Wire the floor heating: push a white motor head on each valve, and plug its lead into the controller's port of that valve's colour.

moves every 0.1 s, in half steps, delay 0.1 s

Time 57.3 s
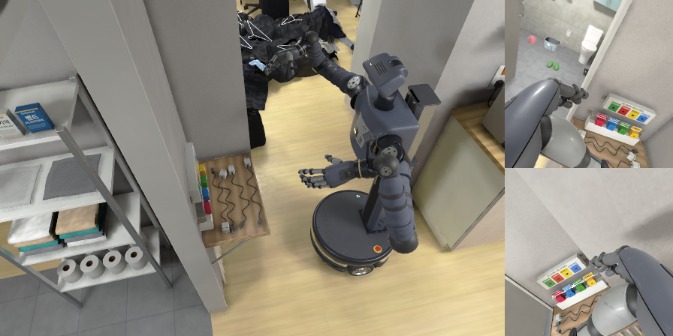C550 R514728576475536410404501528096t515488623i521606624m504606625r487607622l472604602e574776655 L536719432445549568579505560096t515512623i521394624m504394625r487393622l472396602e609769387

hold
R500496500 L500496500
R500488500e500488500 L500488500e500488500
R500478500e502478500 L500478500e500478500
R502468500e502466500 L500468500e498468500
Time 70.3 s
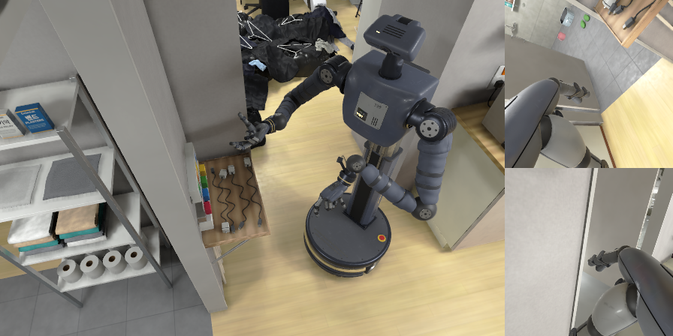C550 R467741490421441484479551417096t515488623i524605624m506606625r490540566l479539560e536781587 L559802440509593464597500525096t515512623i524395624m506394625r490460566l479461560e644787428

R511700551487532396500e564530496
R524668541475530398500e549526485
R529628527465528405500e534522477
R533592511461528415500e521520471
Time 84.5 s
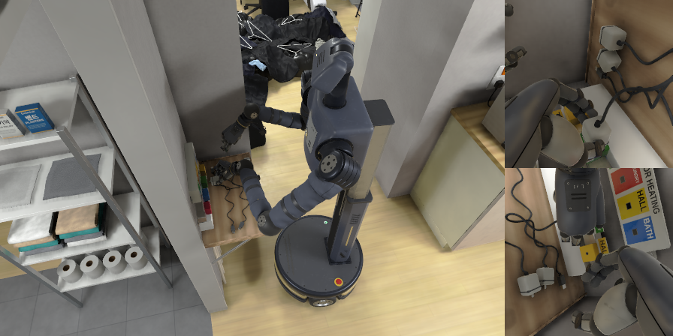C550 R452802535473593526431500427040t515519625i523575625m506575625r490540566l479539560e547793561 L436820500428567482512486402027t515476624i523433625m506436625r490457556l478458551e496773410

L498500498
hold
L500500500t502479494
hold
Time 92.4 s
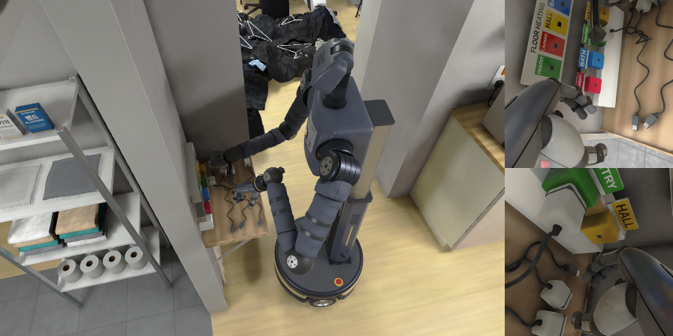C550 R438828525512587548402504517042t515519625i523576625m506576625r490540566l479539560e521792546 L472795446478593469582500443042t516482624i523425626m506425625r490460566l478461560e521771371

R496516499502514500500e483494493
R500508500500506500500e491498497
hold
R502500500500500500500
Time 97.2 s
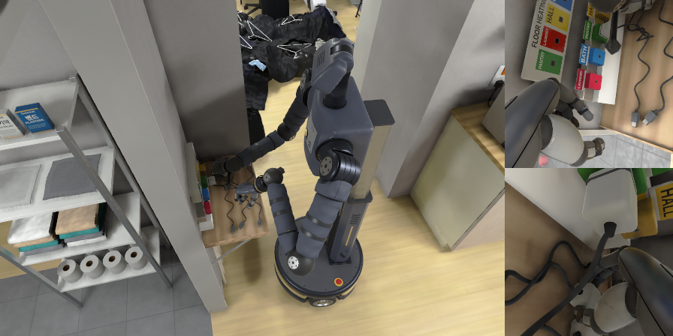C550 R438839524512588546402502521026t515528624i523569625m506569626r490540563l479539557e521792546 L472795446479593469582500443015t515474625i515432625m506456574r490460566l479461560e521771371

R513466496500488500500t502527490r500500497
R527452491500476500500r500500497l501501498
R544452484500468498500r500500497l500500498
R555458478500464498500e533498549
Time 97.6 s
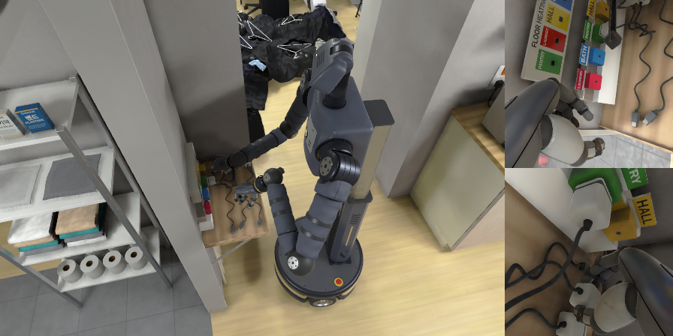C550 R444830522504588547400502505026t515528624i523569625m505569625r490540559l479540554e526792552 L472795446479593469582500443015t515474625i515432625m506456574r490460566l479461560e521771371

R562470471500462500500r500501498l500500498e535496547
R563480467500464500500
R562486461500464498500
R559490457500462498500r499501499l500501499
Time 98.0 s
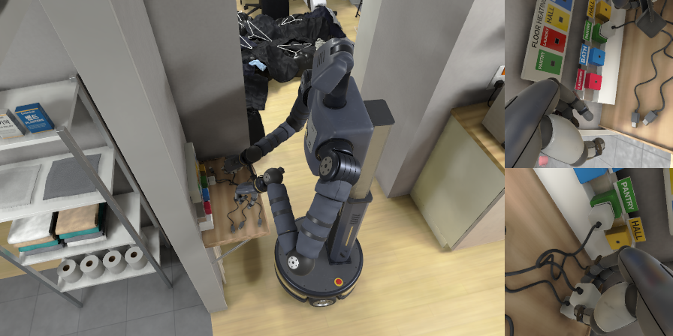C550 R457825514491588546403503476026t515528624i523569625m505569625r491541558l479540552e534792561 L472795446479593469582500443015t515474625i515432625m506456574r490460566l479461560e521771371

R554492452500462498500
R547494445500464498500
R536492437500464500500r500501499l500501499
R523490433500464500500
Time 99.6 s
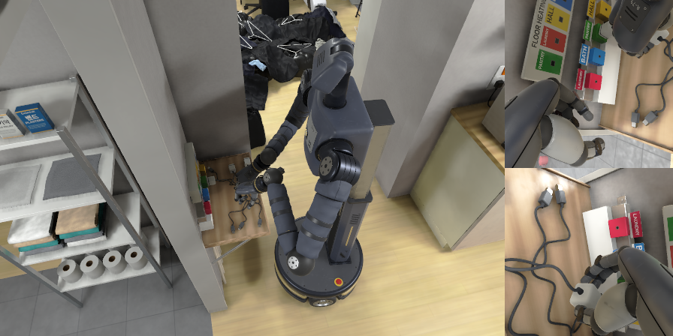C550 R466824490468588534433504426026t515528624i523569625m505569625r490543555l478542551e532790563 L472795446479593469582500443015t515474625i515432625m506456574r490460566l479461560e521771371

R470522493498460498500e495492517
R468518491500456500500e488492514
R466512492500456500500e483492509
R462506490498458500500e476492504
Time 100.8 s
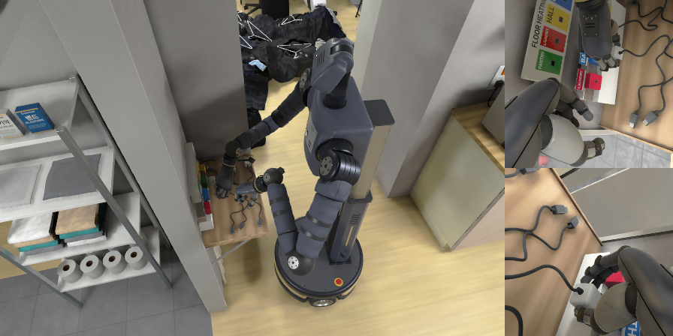C550 R440822482454589500509505401026t515528624i523569625m505569625r490543555l478542551e512784561 L472795446479593469582500443015t515474625i515432625m506456574r490460566l479461560e521771371

R489492498
hold
hold
hold
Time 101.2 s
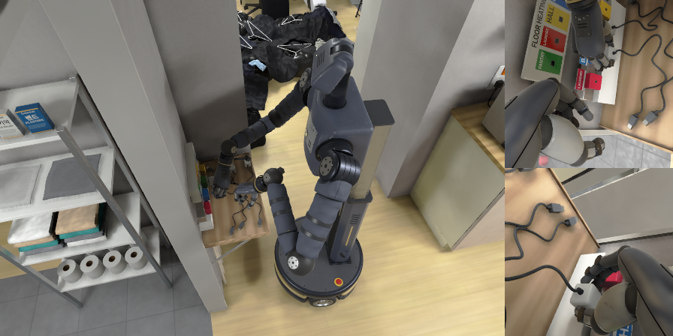C550 R439821481454589499511505401026t514528624i523568625m506569625r490543555l478542551e511783561 L472795446479593469582500443015t515474625i515432625m506456574r490460566l479461560e521771371

R500498500498500500500
R498498500496498501500
R499498504494496501500
R499498504494496501500
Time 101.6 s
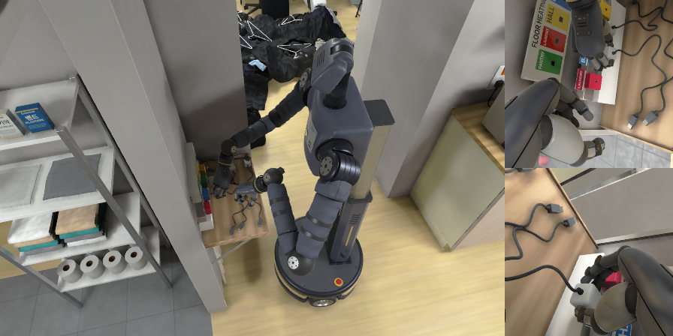C550 R438821482454589496513502401026t514528624i523568625m506569625r490543555l478542551e511783562 L472795445479593469582500443015t515474625i515432625m506456574r490460566l479461560e521771371

R498500502496498501500
R496500501
R496500499
R493498497
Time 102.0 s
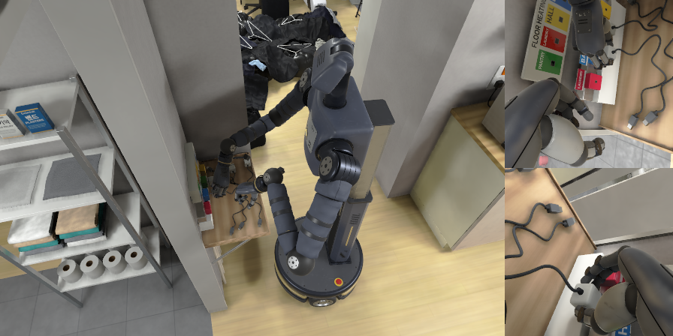C550 R438821482454589494514500401026t514528624i523568625m506569625r490543555l478542551e511783562 L472795446479593469582500443015t515474625i515432625m506456574r490460566l479461560e521771371

R493498497
R494500499500498500500
R494500499500496500500
R489498498504492499500
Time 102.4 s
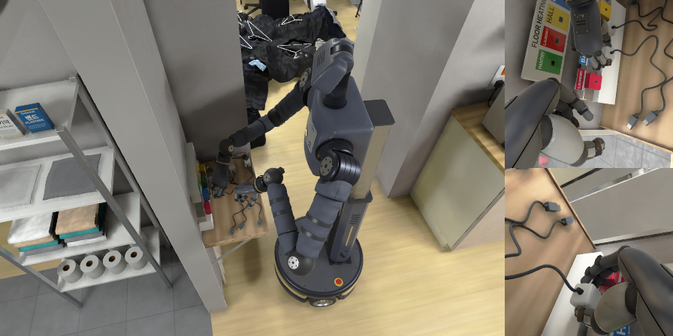C550 R436821482454589493515500401026t514528624i523568625m506569625r490543555l478542551e509783561 L472795446479593469582500443015t515474625i515432625m506456574r490460566l479461560e521771371

R486498498506490501500
R484498499507488503500
R481498497507486503500
R477498498506488501500t498526491
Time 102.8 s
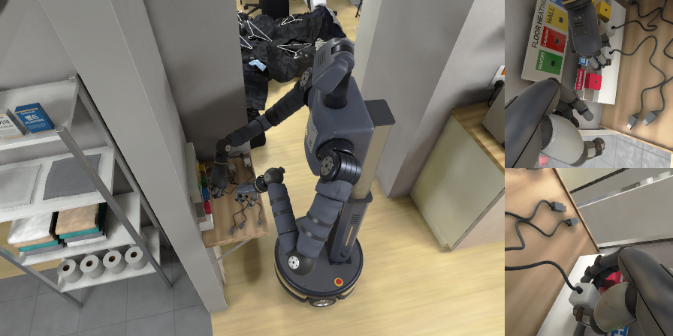C550 R435821481455589493525505403026t518528624i523569625m506568625r490543555l478542551e505780560 L472794446479593469582500443015t515474625i515432625m506456574r490460566l479461560e521771371

R475498498507488503500
R473498497507488503500
R469498497507488503500t499528490m500487495
R465498496505488505500
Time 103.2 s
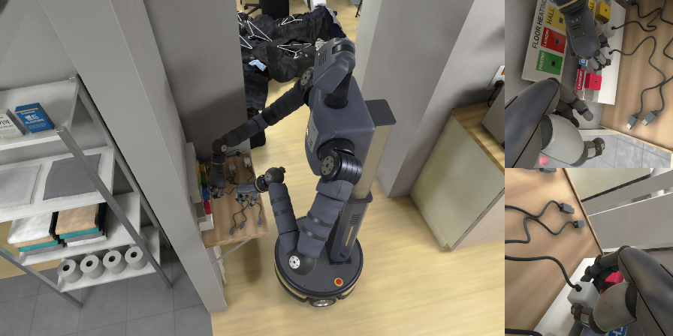C550 R434821481455589494534511407026t521528624i523570625m506568625r490543555l478542551e501778559 L473794446479593469582500443015t515474625i515432625m506456574r490460566l479461560e521771371

R467498496505488503500
hold
R473498499501498504500 L496502499
hold
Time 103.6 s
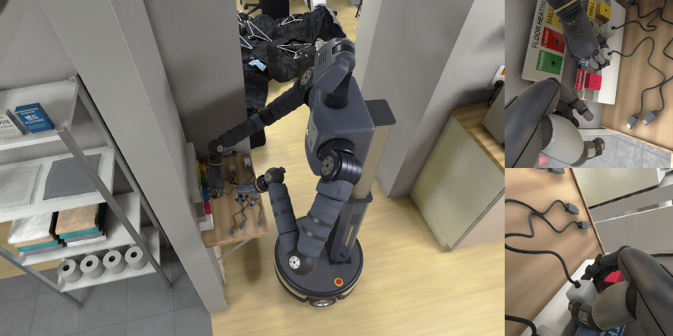C550 R432821481456589493540513409025t525530624i524572625m507568625r490543555l478542551e498776557 L473794446479593469582500443015t515474625i515432625m506456574r490460566l479461560e521771371

hold
R482500499498506502500
R490500500496508501500
R494498501496508501500
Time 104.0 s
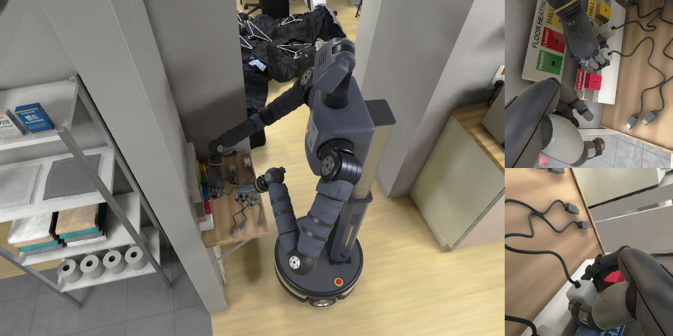C550 R433821481456590493538512408025t524530624i524572625m507568625r490543555l478542551e499777558 L472794446479593469582500443015t515474625i515432625m506456574r490460566l479461560e521771371

R500498500496508499500
R500498500496506499500t496525490
R500498500498504500500
R500498498
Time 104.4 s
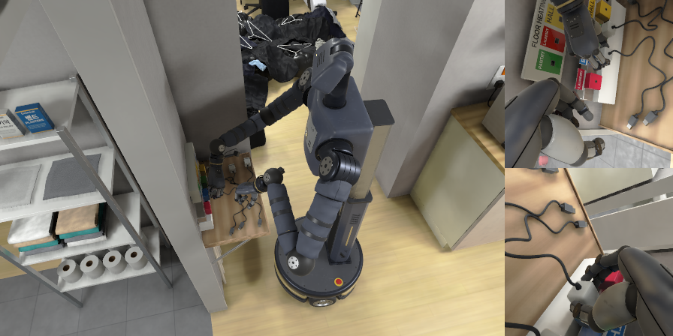C550 R433821481456590493534510407025t522529624i523571625m507568625r490543555l478542551e500778559 L472795445479593469582500443015t515474625i515432625m506456574r490460566l479461560e521771371

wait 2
R500498500t499520493i499489498m499490497
Rt499507498i500496499m500496499
Rt500499500i500501500m500501500
Rt500498500i500502500m500502500
Rt500497500i500503500m500503500
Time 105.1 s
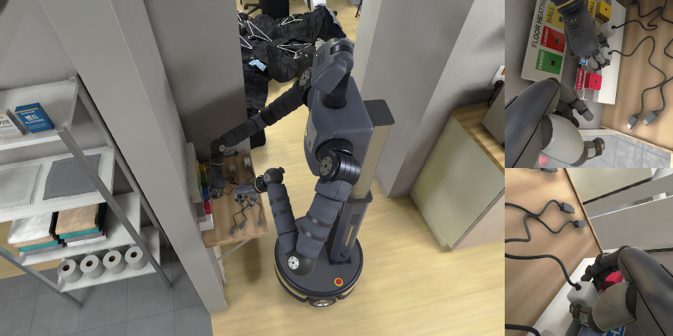C550 R433821481456590493534510406029t523527624i523573625m507570625r490543555l478542551e501778559 L472795445479593469582500443015t515474625i515432625m506456574r490460566l479461560e521771371

Rt499496500i500504500m500504500
Rt496492500i500505500m500504500r500498504l500498504
Rt495493500i500502500r500499503l500499503
Rt495495500i500498500r500498507l501498506
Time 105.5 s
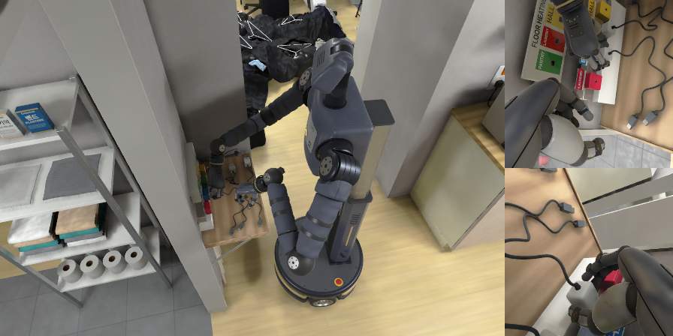C550 R433820481456590493534510406039t520522624i523577625m507574625r490542557l478541552e501778559 L472795445479593469582500443015t515474625i515432625m506456574r490460566l479461560e521771371

Rt496498500r500499504l500500504
Rl500500503
Rr500500502l500500502
Rr500500502
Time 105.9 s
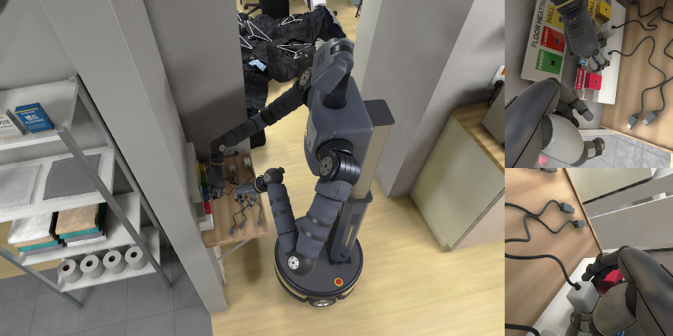C550 R433820481456590493534510406041t516518624i523575625m507575625r490540563l478540558e501778559 L472795445479593469582500443015t515474625i515432625m506456574r490460566l479461560e521771371

R504494501r500500502
R511486506500502500500r500500502l501500501
R521476513498508500500t499500500r500500502
R527472518498516502500
R530476523500524502500l500499501
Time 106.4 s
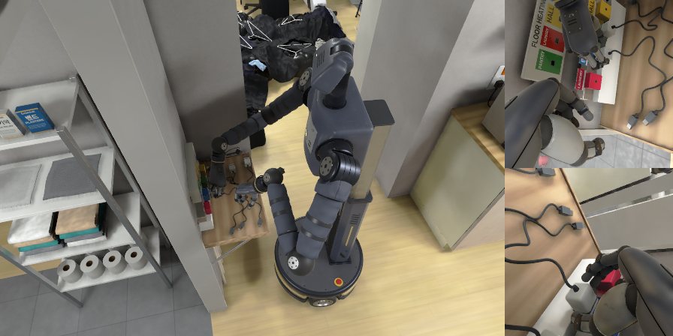C550 R436817483456589495530509405041t515518624i523575625m507575625r490540566l479540559e504778563 L472795445479593469582500443015t515474625i515432625m506456574r490460566l479461560e521771371

R531482527500532502500
R530486529498536502500
R526490532499536504500
R524494534501536504500
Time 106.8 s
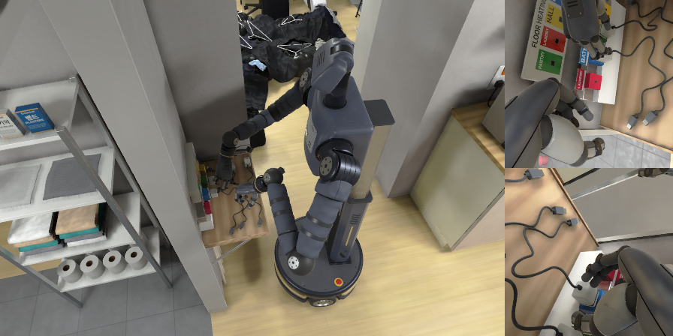C550 R443813490454589505505509401041t515518624i523575625m507575625r490540566l479539560e514781569 L472795445479593469582500443015t515474625i515432625m506456574r490460566l479461560e521771371

R525498536500536502500
R523502537498536502500e556520504
R519504537499536504500
R517506538501536504500
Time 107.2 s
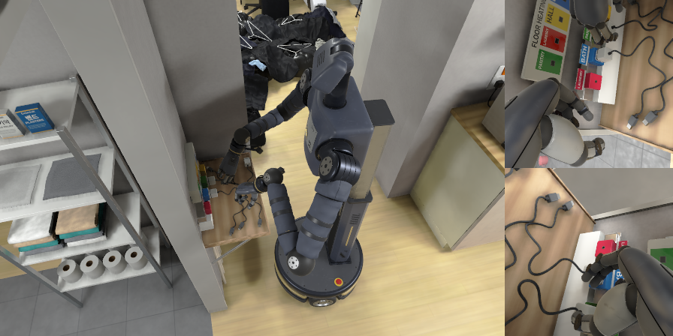C550 R448813498455588517478508403041t515518624i523575625m507575625r490540566l479539560e525785571 L472795445479593469582500443015t515474625i515432625m506456574r490460566l479461560e521771371

R515508540501536504500
R513510540501536504500
R511512539501536504500
R509514539499536504500
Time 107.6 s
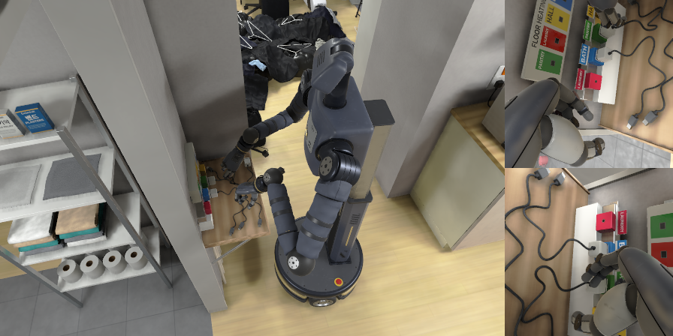C550 R451814508459586529451507413041t515518624i523575625m507575625r490540566l479539560e536788570 L472795445479593469582500443015t515474625i515432625m506456574r490460566l479461560e521771371

R507516539498536502500
R503516538500536502500
R501518538501536504500
R499522539501536504500
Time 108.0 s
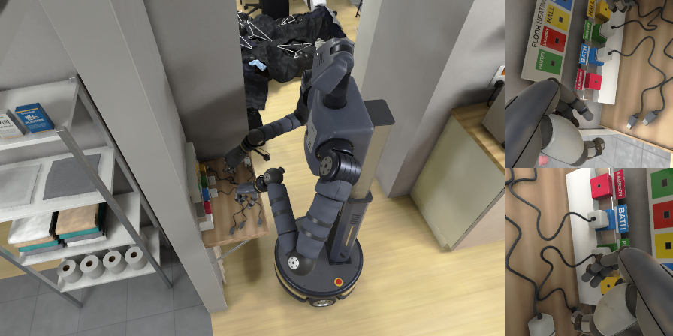C550 R453818517467586539429504430041t515518624i523575625m507575625r490540566l479539560e544791566 L472795445479593469582500443015t515474625i515432625m506456574r490460566l479461560e521771371

R496524537501536504500
R494526534501536504500
R491528532501536504500
R490530526500534502500
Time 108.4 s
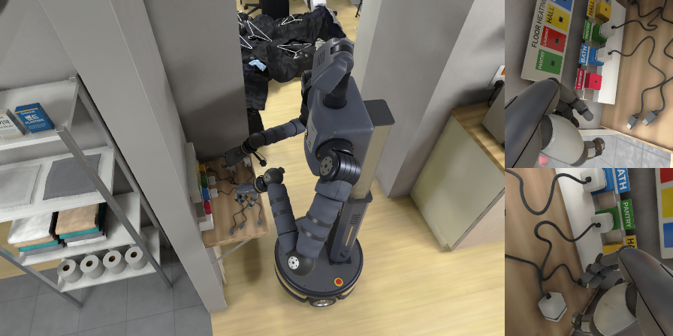C550 R452823525476585547412502452041t515518624i523575625m507575625r490540566l479539560e549794559 L472795445479593469582500443015t515474625i515432625m506456574r490460566l479461560e521771371

R489530520498532502500
R492524514501524504500
R497516507500516502500
R498508502
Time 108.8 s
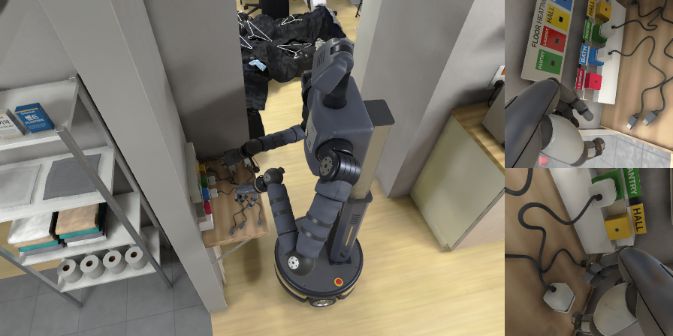C550 R451829529485585551404500472041t515518624i523575625m507575625r490540566l479539560e550795551 L472795445479593469582500443015t515474625i515432625m506456574r490460566l479461560e521771371

hold
R500500500
hold
hold
R500508500
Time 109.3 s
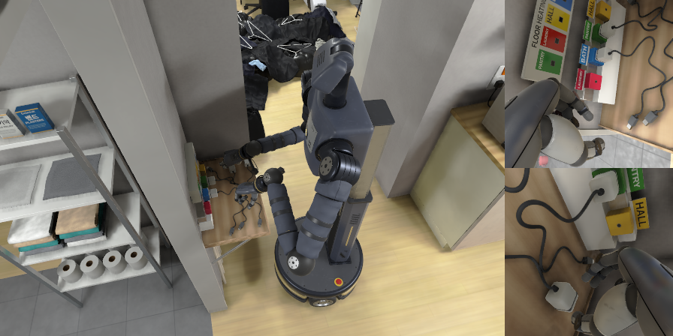C550 R450830529486585551404500473041t515518624i523575625m507575625r490540566l479539560e550795551 L472795445479593469582500443015t515474625i515432625m506456574r490460566l479461560e521771371

R502518500
R502528500502502500500
R502534498
R500532498
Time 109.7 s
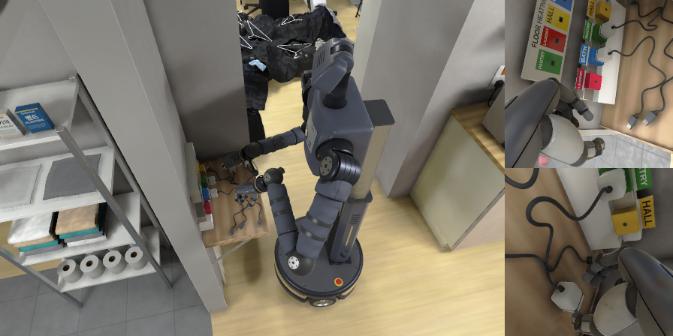C550 R451835529487585551403500474041t515518624i523575625m507575625r490540566l479539560e551796550 L472795445479593469582500443015t515474625i515432625m506456574r490460566l479461560e521771371

R500528500500500502500
R500520500
R500510500
R500504500
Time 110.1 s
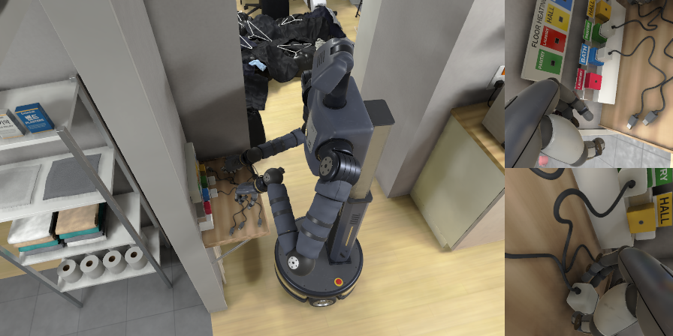C550 R451840529486584552403500474041t515518624i523575625m507575625r490540566l479539560e551796549 L472795445479593469582500443015t515474625i515432625m506456574r490460566l479461560e521771371

hold
hold
Rt500504500i500496500m500496500
Rm500495500
Rt500504500i500495500m500495500
